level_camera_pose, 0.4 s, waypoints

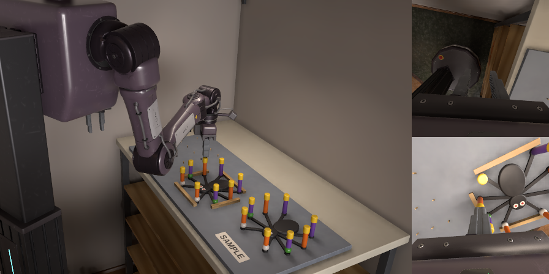R 26 639 1303, 0 100 0, 16 0 -99, 0. L -382 608 1416, 0 100 0, 84 0 54, 34. Base. Camera 745, 2 40 91, 100 -4 0
R507660576500600500516500401000 L405652604500600500584500554034 B500500500

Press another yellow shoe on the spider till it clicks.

R506665576500600500516500401000
